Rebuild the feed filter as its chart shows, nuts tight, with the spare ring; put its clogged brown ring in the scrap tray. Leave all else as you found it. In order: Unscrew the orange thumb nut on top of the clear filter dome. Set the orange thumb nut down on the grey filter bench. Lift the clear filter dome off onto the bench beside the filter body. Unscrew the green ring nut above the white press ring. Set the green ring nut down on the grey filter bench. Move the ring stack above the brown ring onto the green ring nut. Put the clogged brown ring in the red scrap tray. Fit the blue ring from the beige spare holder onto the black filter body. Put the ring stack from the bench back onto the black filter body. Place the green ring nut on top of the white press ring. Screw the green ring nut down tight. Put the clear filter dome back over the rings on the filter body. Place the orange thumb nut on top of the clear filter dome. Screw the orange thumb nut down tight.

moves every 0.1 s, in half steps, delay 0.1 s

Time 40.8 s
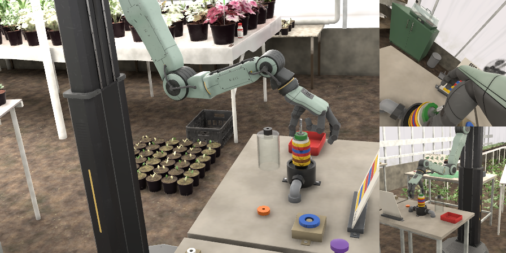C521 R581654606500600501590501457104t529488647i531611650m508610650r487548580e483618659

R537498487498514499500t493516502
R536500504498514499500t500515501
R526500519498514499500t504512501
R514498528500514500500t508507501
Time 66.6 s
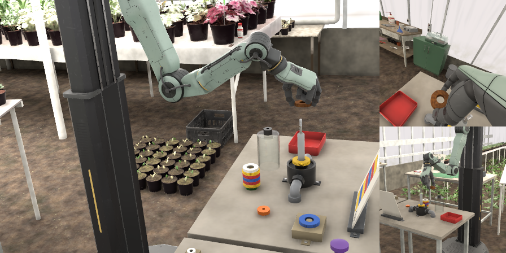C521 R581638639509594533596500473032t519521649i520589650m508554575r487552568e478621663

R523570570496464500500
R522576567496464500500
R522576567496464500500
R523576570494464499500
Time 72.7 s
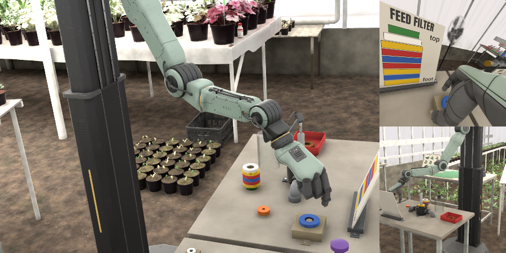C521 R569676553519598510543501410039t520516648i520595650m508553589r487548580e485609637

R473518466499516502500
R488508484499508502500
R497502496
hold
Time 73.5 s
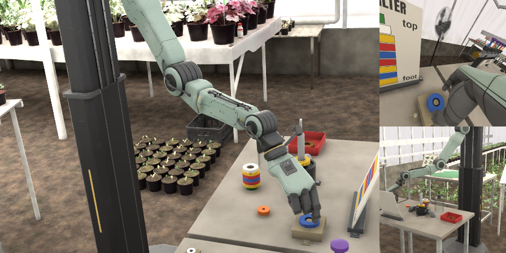C521 R562680544520598507531500405039t520516648i520595650m508553589r487548580e485607634

R508530502
R506526501
R502516501
hold
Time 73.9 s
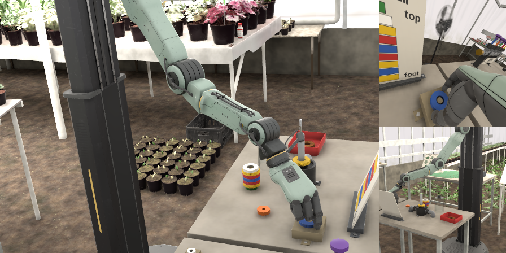C521 R564686544520598507531500405039t520516648i520595650m508553589r487548580e487604632

Ri500501500
hold
Rt499502500i499498500
R499504502500500500500t500505500i500495500
R499504502500498500500
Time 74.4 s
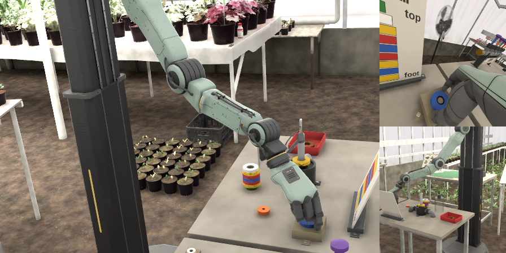C521 R564686544520598506531500405038t520517648i519595650m508553589r487548580e487604631

R497504501500500500500i500495500
R498504499t499504500i500495500
R500504500500502500500t499499500i500499500
Rt500504500i501496500m500500499r500500499
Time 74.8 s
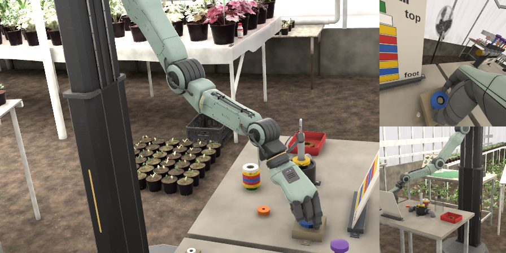C521 R564686544520598506531500405033t520519649i519590650m508553589r487548580e487604632

R499498502t500507499i501494499m500500496r500500496
R499492502
R500486500t500508499i500493499m500500496r500500496
R502484501m500500496r500500497
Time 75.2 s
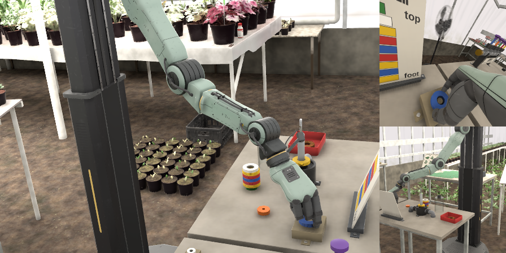C521 R564685545520598506530500405032t520520648i520589650m508553586r487548576e487605632

R510488503m500500496r500500497
R519496506m500500496r500500497
R516506504
R508512502m500501497r500501498
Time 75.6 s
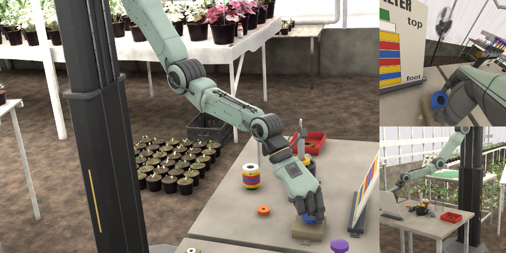C521 R566683545520598506530500405032t520520648i519589650m508553580r487548572e488605633

R503510502
hold
Rr500502498
hold
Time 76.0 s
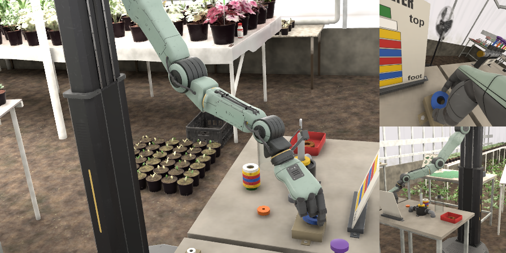C521 R567685546520598506530500405032t520520648i519589650m508554578r487549571e489604632

Rt501505500i501495500r500501499
R500502500500498500500t500502500i500498500r500499501
Rt500499500i500501500
Rr500499501
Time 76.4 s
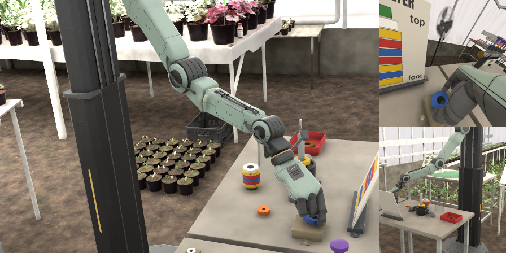C521 R567685546520598506531500405033t520520649i519590650m508554578r487550570e489604632

R500502500500502500500t500499500i500501500
R500504500t500499500i500501500
R500508500t500497500i500503500
Rt500494500i500507500m500499503r500499503
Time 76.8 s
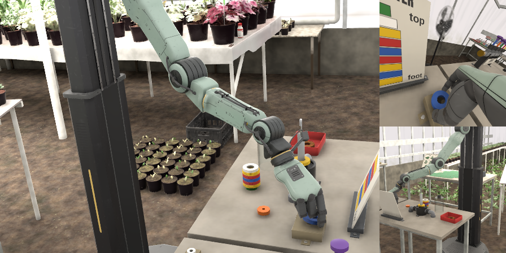C521 R567686546520598506530500405035t520519649i519592650m508554578r487550570e489604632

Rt500495500m500499506r500499506
Rm500500507r500499507
Rt500499500m500500507r500500505
Rt500503500i501499500m500500506r500500504
